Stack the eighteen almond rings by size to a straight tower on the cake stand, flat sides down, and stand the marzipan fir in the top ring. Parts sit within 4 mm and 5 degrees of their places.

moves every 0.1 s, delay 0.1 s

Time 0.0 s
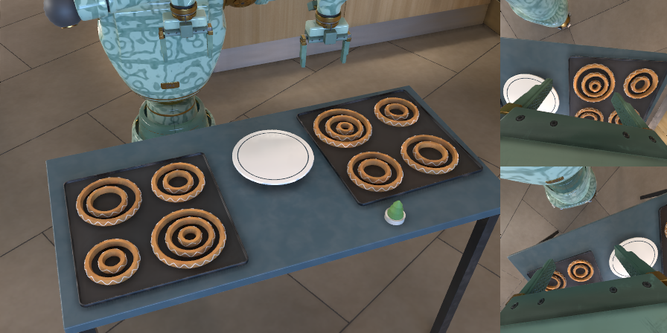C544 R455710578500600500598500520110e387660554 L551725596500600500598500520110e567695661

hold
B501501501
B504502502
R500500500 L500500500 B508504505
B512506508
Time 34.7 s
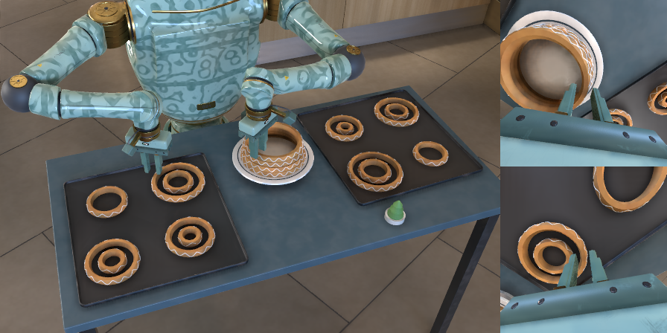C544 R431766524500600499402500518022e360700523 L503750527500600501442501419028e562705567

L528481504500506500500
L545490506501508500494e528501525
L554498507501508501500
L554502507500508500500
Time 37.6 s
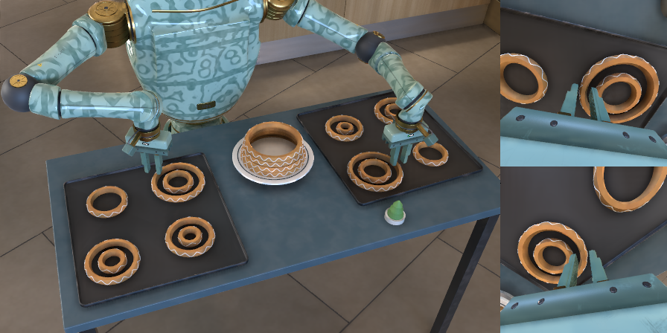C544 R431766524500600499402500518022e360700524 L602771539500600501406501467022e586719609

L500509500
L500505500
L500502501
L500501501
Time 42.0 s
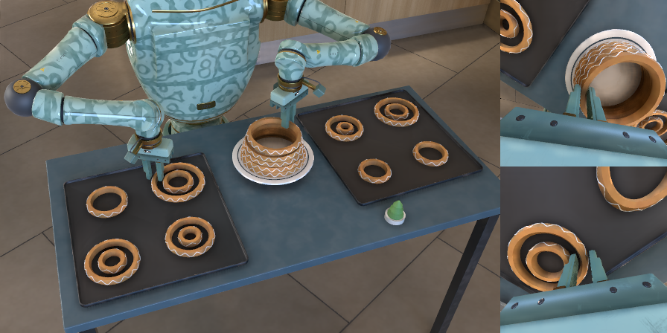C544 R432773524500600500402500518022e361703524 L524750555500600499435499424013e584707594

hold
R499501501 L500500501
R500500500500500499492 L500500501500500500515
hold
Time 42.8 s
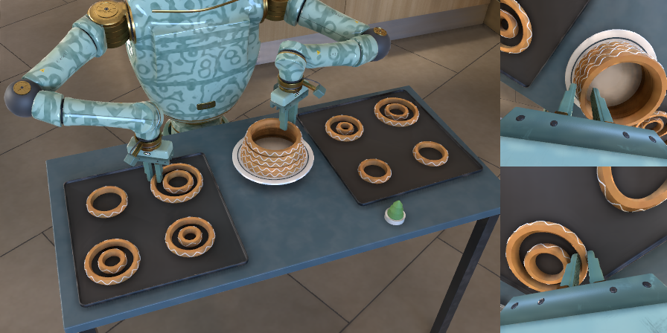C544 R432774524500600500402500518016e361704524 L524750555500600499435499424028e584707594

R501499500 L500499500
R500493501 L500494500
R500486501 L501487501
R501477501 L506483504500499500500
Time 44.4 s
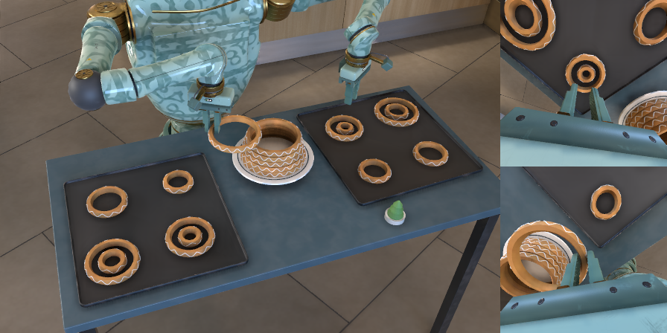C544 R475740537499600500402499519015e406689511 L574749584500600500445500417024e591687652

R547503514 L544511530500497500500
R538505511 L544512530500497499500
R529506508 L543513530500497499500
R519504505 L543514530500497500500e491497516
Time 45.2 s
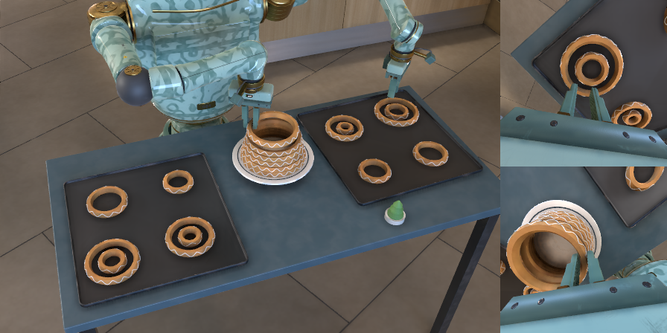C544 R498742544500600500402500519015e431690516 L612761610500600500453500412024e582678670

L521514517500497499500
L513509511500498499500
L506505506
L502503502500499500500
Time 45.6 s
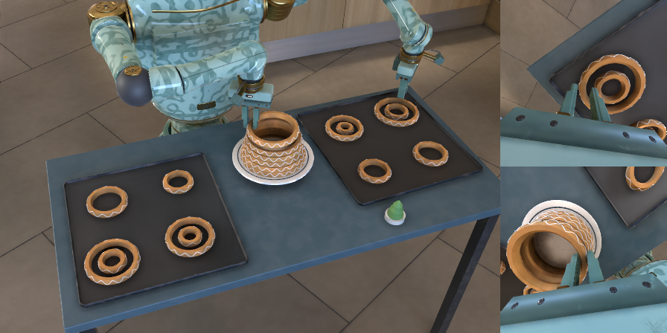C544 R498742544500600500402500519015e431690516 L620767617500600500456500410024e582679669

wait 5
L499499500
hold
hold
hold
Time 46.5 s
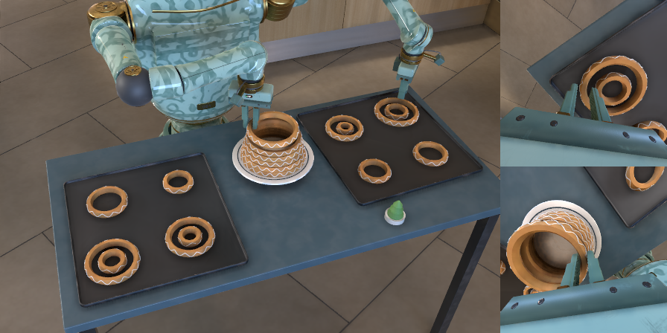C544 R498742544500600500402500519015e431690516 L620767617500600500457500410024e582679669

R500502502 L501504500
R500505503 L502509499501501499500
R500506503 L502511499
R500506502 L501511499
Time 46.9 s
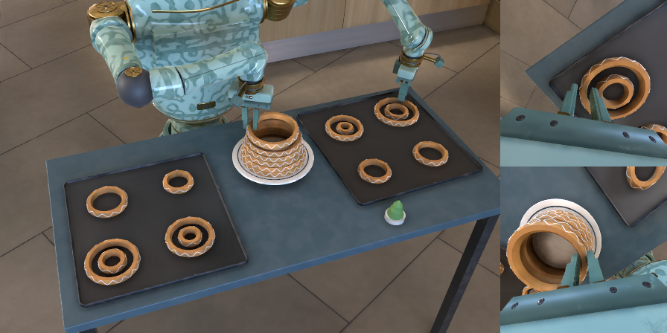C544 R498744544500600500402500519015e431691516 L621770617501600501456501410024e583680668

R500504501 L500510500
R500503500 L499508500
R500502500 L500504500
L500502500
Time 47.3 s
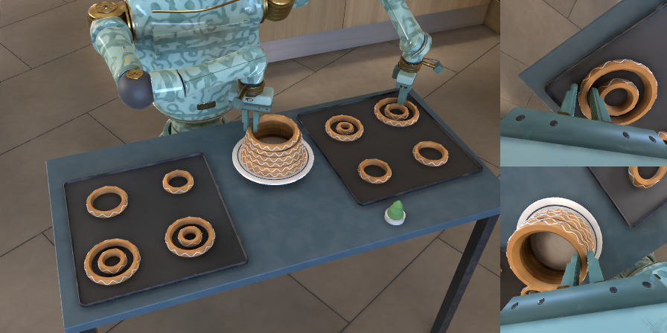C544 R498746545500600500402500519015e432692517 L621774616501600501456501410024e584681666

hold
hold
R499500501500500500513 L500499501500500500492
hold
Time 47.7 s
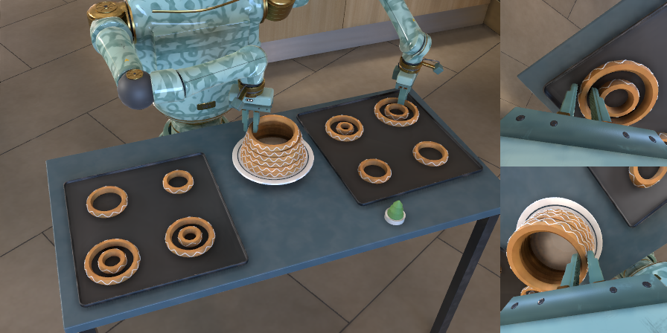C544 R498746545500600500402500519015e432692517 L621775616501600501456501410024e584681666

L500499501500500500492
R500499500
R500498500 L499498500
R500493500 L499493500
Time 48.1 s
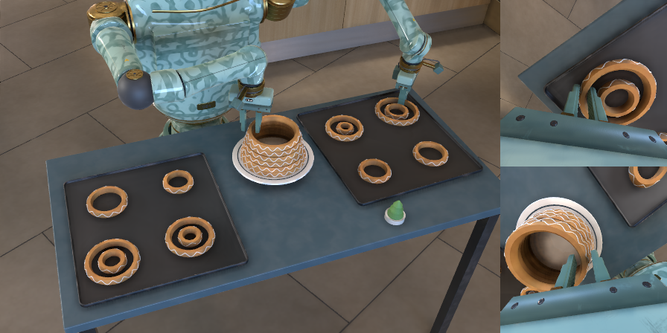C544 R498746545500600500402500519028e432692517 L621774617501600501456502410016e584681666

R498488500 L499487500
R494483496500501500500 L498478497
R487482489500502500500 L494471492e496496506
R474489478500504500500 L484467483e496496506
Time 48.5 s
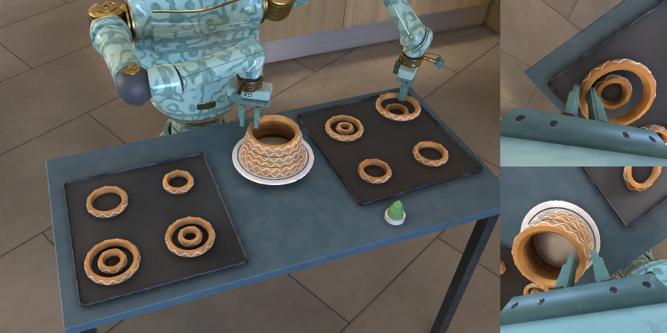C544 R497740543500600500402500520028e431689516 L621767616501600501456502410016e583679668

R464497468500505500494 L473467476e498496502
R459502464500505500500 L465471473
R458503464500504500500 L462475472
R459505465500504500500 L460479473
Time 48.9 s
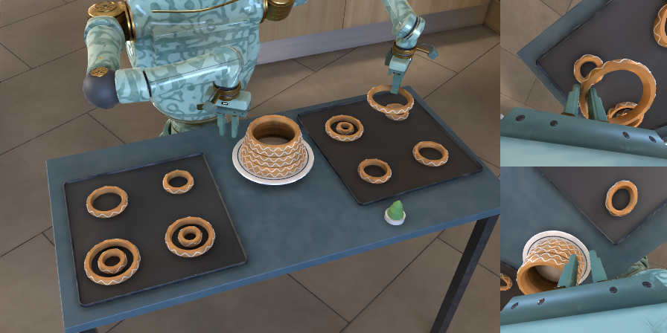C544 R481739530501600500404500526022e414688512 L609754605502600501456502410016e582677669

R459506465500505500500 L458481472
R459507465500505501500 L457483472
R460508465500505501500 L456485473e511511482
R460509464499505501500 L456487474
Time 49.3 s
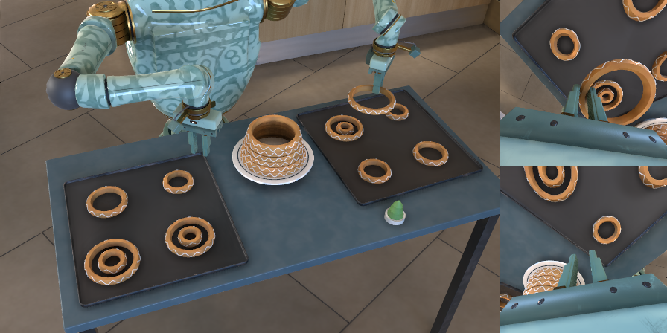C544 R463742514500600500406500533022e393689511 L591746593502600501456501410016e584677665

R460510464499505500500 L455488474500501501500
R460510465500505500500 L455490474
R460511465500505500500 L455491474
R460512465499505500500 L455492474
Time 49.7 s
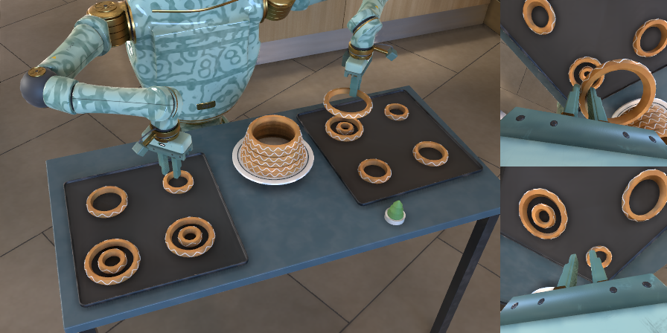C544 R446747499501600500408500540022e377690515 L571742581501600501456501410016e590685653

R460512466499505501500 L454493475
R460513466500505501500 L453494475
R461514465500505500500 L454496476e499517440
R461515465499505500500 L453498476
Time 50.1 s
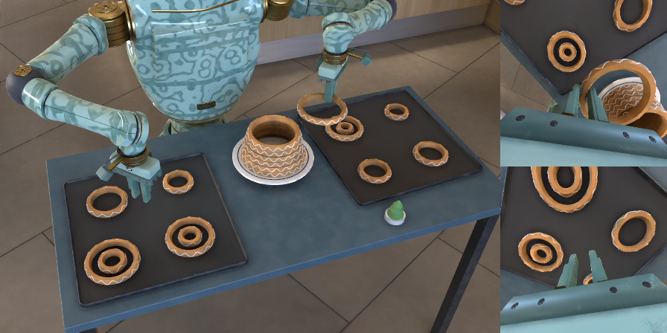C544 R428753483500600501411500546022e367692519 L551739570500600500456500410016e594698630

R462516466499505500500 L453498477
R464517468499505500500 L454499478
R467518470499505500500 L457500480
R473517475499504500500 L464501484
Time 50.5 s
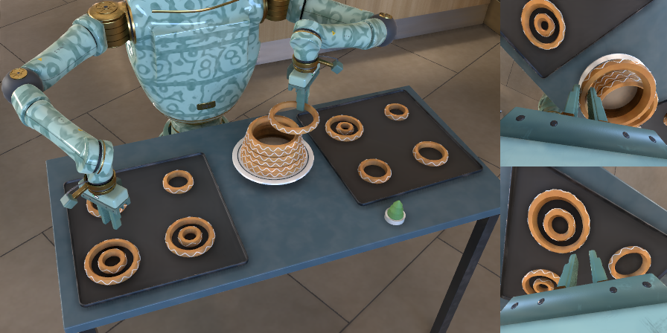C544 R412760469500600500415500553022e363694521 L531739560501600501456501410016e589701603

R480514482499504500500 L472502488
R488509489499504500500 L482501493
R495505495 L490500496
R499502498 L496500499
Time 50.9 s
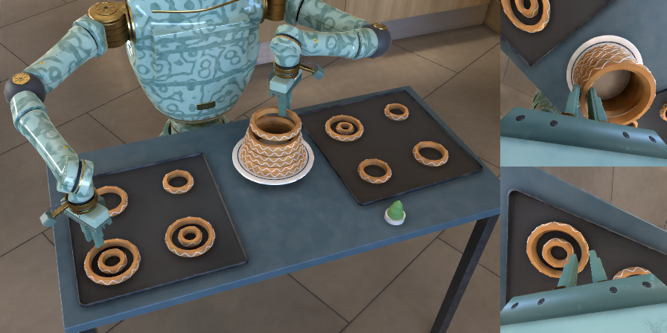C544 R404766462501600500418500558022e364697521 L520739555500600500456500410016e583701589

R500500500
R500500501500501501500
hold
R500499500500500500500
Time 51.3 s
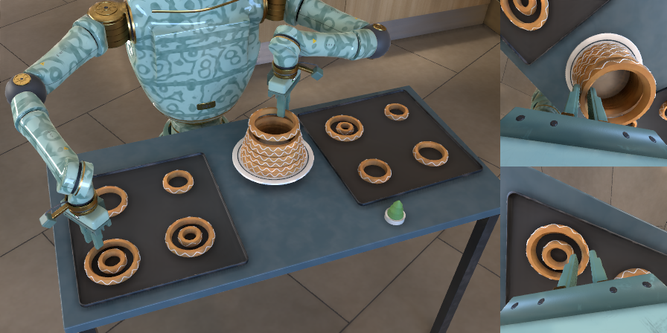C544 R403766462500600500419500558022e364698521 L520739555500600500456500410016e582701588

hold
hold
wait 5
R499504501 L501502501
R498509502 L501504501
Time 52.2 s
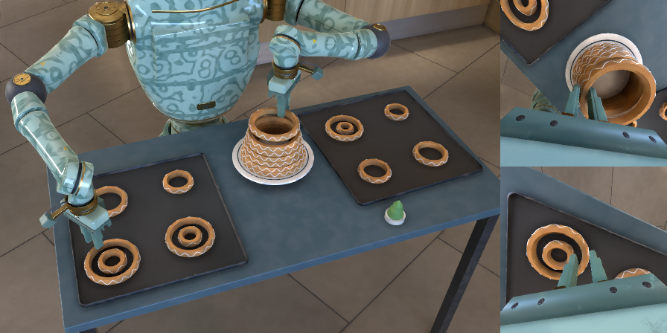C544 R403766462500600500419500558022e364698521 L520739555500600500456500410016e582701588

R498513502 L500505501
R499513501 L500505501499500499500e499508501
R499511501 L500505500
R500508501 L500503500
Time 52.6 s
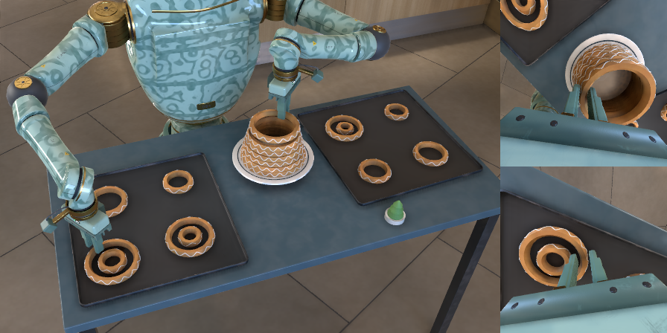C544 R403771462500600500419500558022e364700521 L520742555500600500456500410016e582704589

R500505500
R500502500 L500500501
hold
hold
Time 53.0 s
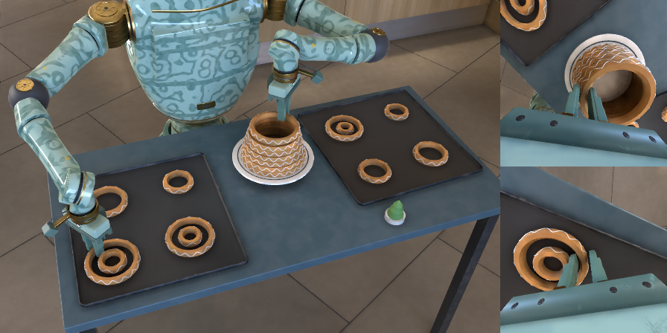C544 R403774462500600500419500558022e365701521 L520743555501600500456500410016e582705589

R500499500499500500492 L500499500500500500512
hold
hold
R500500501500500500493
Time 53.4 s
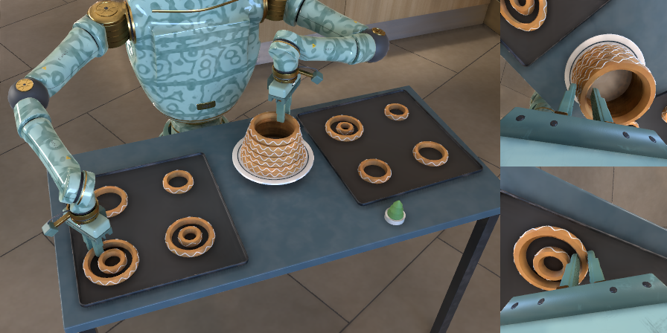C544 R403774462500600499419500558016e365701521 L520743555501600500456500410028e582705589

L500500501
R500500501500500500493
R500499500 L500499501
R500494500 L500494500
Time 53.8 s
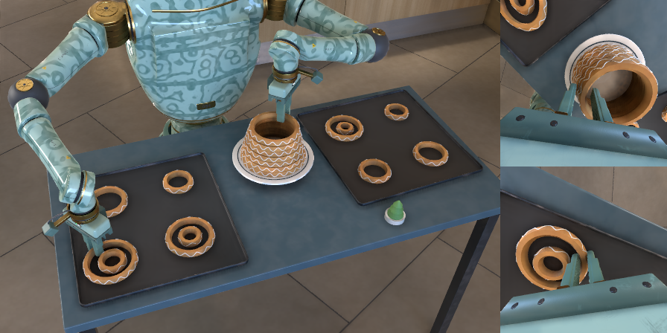C544 R403774462500600499419500558015e365701521 L520743555500600500456500410028e582705589

R500486501 L500487501
R503477504 L503480502500499500500
R508470508 L510477503
R518467517 L526486509
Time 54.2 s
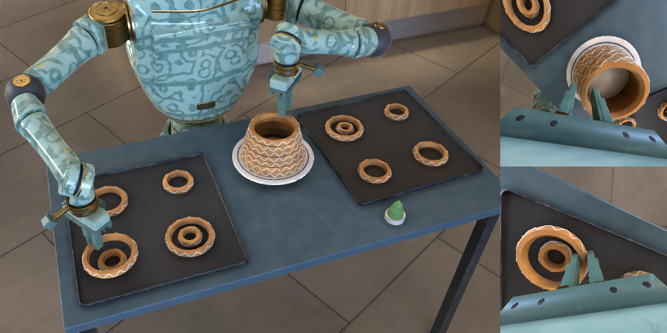C544 R404767463500600499419500558015e363699521 L521737555501600500457500410028e583700588

R528467525 L541499515500499500496
R534470531 L546509521
R535473532 L545514524501498500500e517511559
R536477533501500500500 L543517525
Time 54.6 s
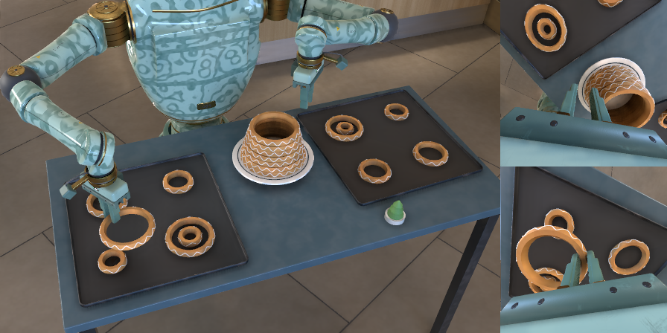C544 R416754474500600498419501558015e362693522 L539737562500600500458500409024e590699605

R538479534 L541519526500498500500
R539481535 L540521527
R538482535 L538523528500499499500
R539485535 L535525529500498499500
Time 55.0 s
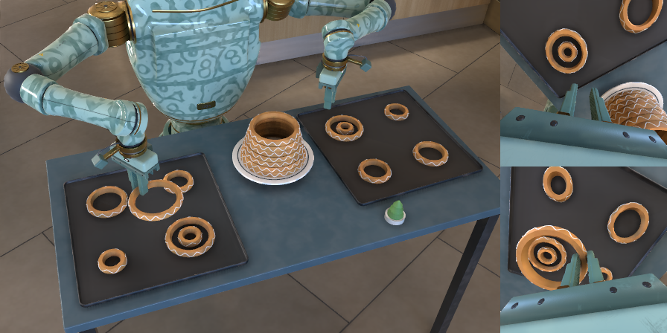C544 R432745488500600499419500559015e366690519 L557746574500600500460500408024e594699632

R539486535 L533526529500498500500
R540487535 L530528529
R540488535 L525528528500499500500
R539490535 L518524524500498500500
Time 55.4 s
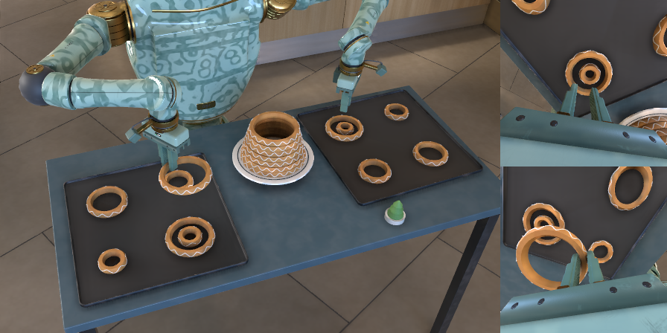C544 R449739503500600499419500559015e377689515 L570758586500600501462501408024e591686652

R539491536 L511520519
R540492535 L505514513500499499500
R540493535 L502508507
R539495535 L500503503499499500500
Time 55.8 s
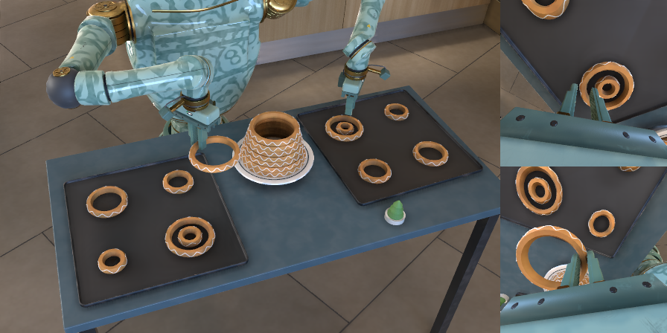C544 R467736518500600499419500559015e393688511 L575766593501600501464501407024e588680657

R540496536
R540497536 L500499500500500500500
R540498535 L500499500
R538499534
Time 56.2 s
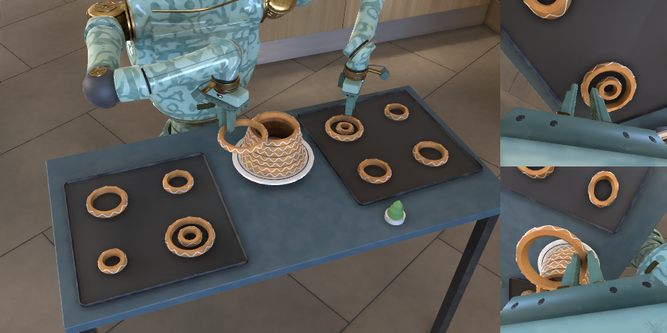C544 R484734534499600499419500559015e414688512 L575766594501600501464501407024e588679657

R536500533
R530501527
R523501521
R514501513
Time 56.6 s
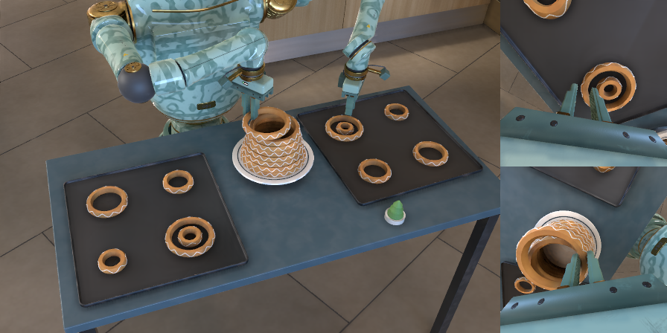C544 R499735547499600499419500559015e432688517 L575766594501600501464501407024e588679657

R508501507
hold
R501499501
R500499500
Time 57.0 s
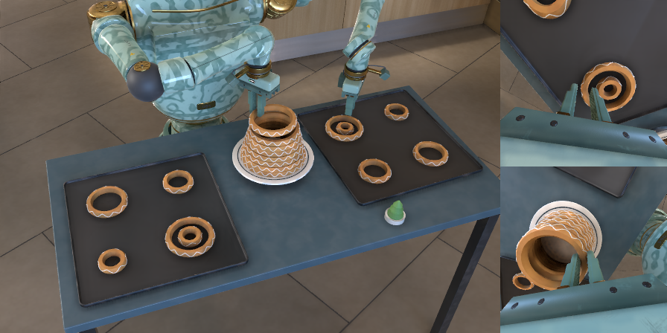C544 R502735549500600499419500559015e437688519 L575766594501600501464501407024e588679657

hold
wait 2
R500502501
R500504501
R501505501
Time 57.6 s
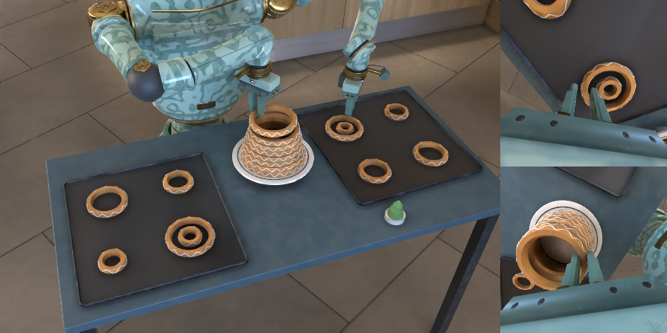C544 R502736549500600499419500558015e437689519 L575766594501600501464501407024e588679657

R500505501500500501500
R500504501
R500503501
hold
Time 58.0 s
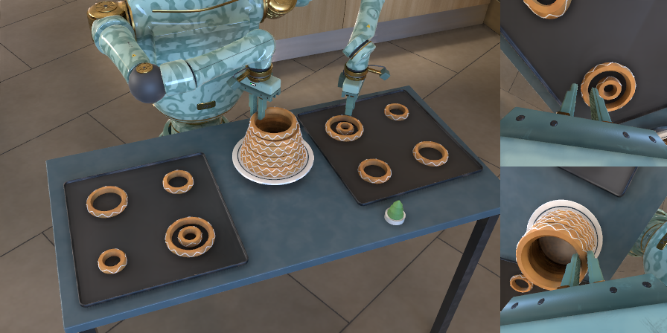C544 R503738550499600499419500558015e438690520 L575766594501600501464501407024e588679657

R499500500500500499513
R499500500
R500500500500500500500
hold
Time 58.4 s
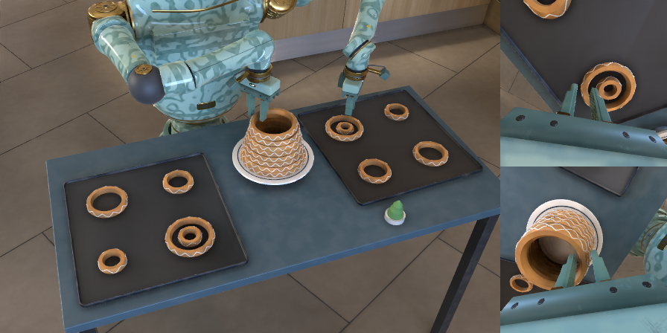C544 R502739550500600500419500558028e437690519 L575766594501600501464501407024e588679657

R500498500
R499494501
R499488501
R499478500
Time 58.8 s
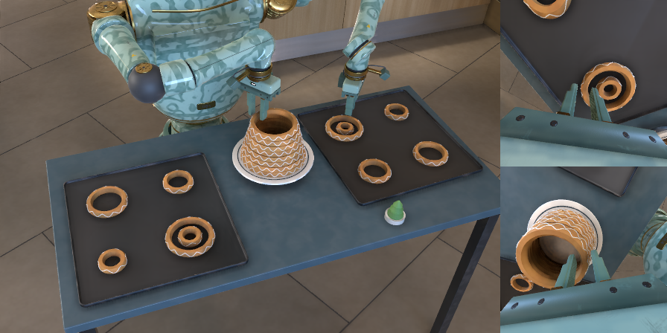C544 R503737550500600499419500558028e438690519 L575766594501600501464501407024e588679657

R499472497
R493480482500498500500
R486492465500495500500
R482503456500493500500
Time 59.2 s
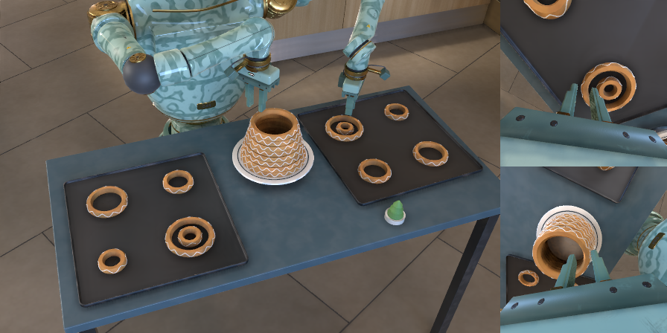C544 R501728544500600499418500557028e436683519 L575766594501600501464501407024e588679657

R482509455500492500494
R483512456500491500500
R483515456500491500500
R483517456500491500500
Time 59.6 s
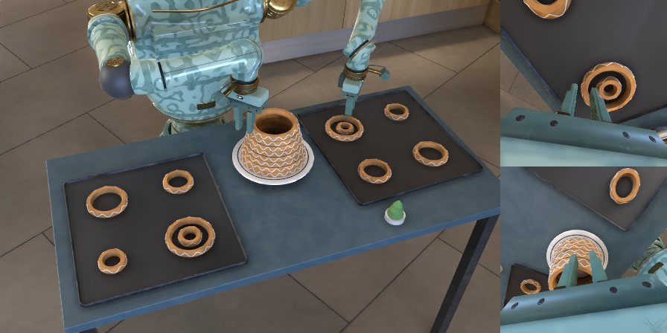C544 R493732524500600500411500546022e423683514 L575766594501600501464501407024e588679657

R483518457499491500500
R483519457499492500500
R484520458499492500500
R484522459500491500500
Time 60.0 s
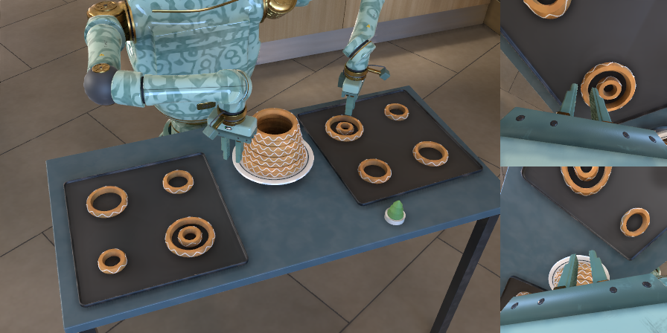C544 R486741505499600500406499534022e415686512 L575766594501600501464501407024e588679657

R484524459500491500500
R485525460499491500500
R486526462499491499500
R487527464499491499500
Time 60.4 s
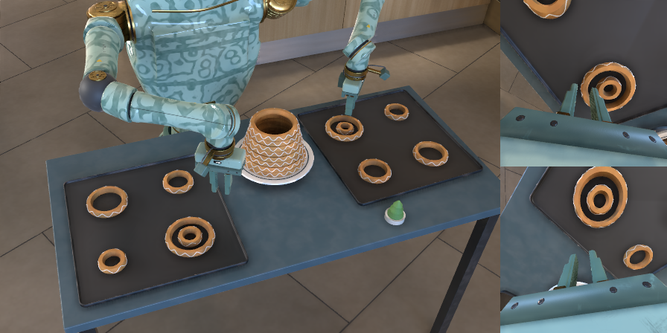C544 R479751488499600500402499520022e411690511 L575766594501600501464501407024e588679657

R488528467499491500500
R490525474499491500500
R493520482499492500500
R496514490499494500500
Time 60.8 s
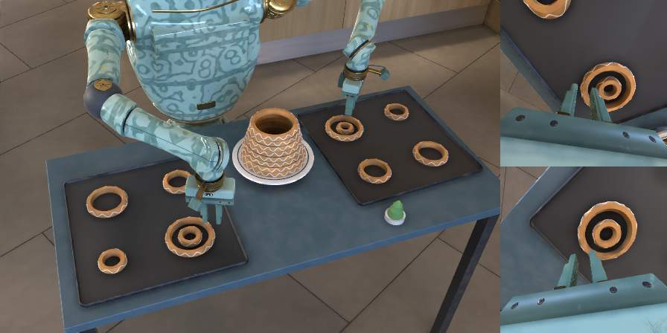C544 R473763475499600500400499507022e412696512 L575766594501600501464501407024e588679657

R499508495499496499500
R500503498500498499500
R500500500500499500500
hold
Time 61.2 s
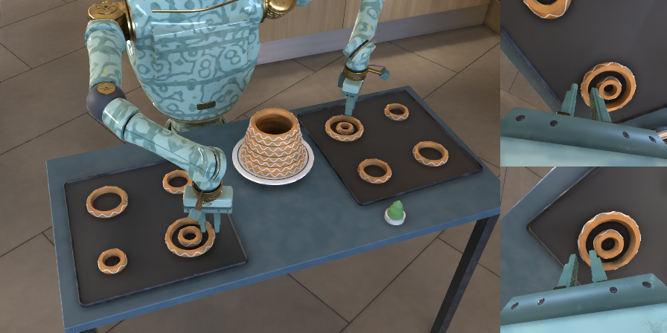C544 R473766472500600500400500501022e414698512 L575766594501600501464501407024e588679657

hold
R500504500
R500510499500501500500
R501513499
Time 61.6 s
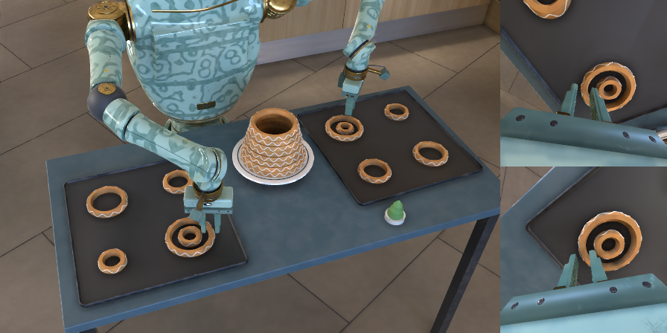C544 R473767472499600500400499501022e414699512 L575766594501600501464501407024e588679657

R501513500
R500511500
R500508500
R500505500
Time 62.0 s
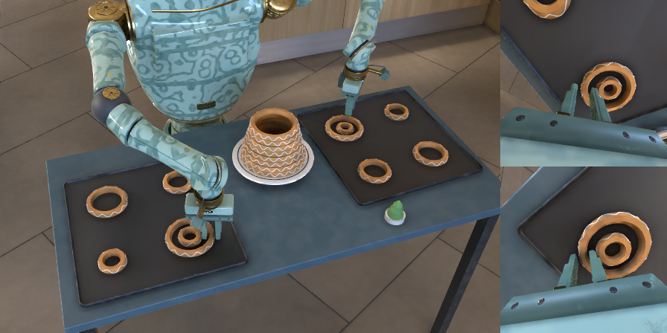C544 R473773472499600500400499502022e416702513 L575766594501600501464501407024e588679657

hold
hold
R500500501499500500492
hold
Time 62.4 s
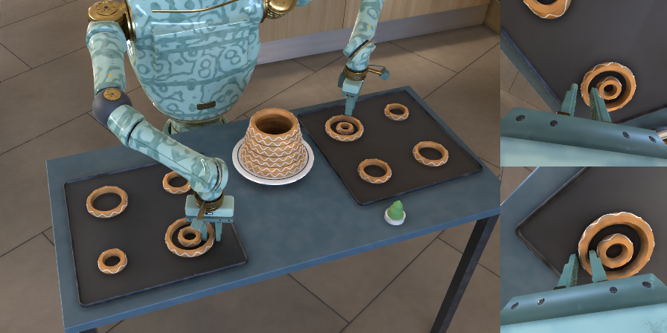C544 R473774472499600500400499502018e416703513 L575766594501600501464501407024e588679657

R499500500500500500493
hold
R500499500500500500493
R500494500
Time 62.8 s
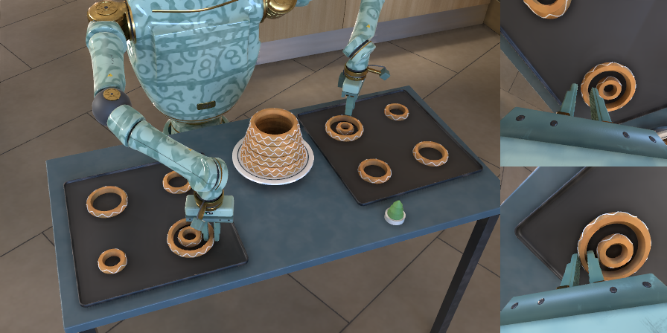C544 R473774472499600499400499502015e416703513 L575766594501600501464501407024e588679657

R500487501
R501477502500501500500
R503468505
R508462512500502500500
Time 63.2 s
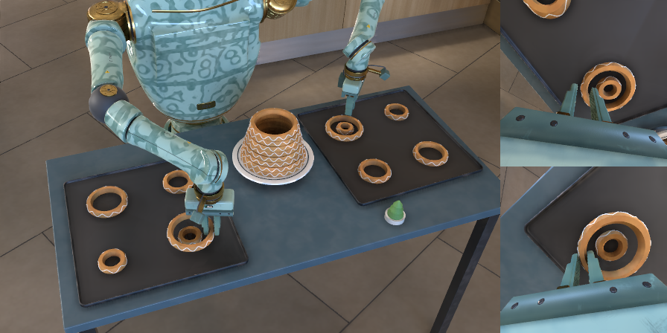C544 R473767472499600499400500502015e415700512 L575766594501600501464501407024e588679657

R514459519500502500500
R519460525501502500500
R523463529501502500500
R525468531500502501500
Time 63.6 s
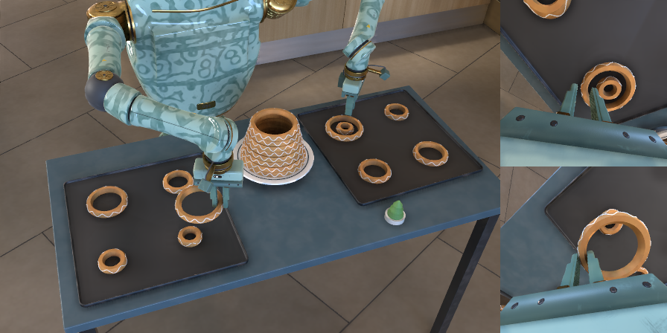C544 R480750481500600499400500506015e414690512 L575766594501600501464501407024e588679657

R527471533500502501500
R528474535501502500500
R529477537501502500500e522493506
R529480537500503500500e523495507
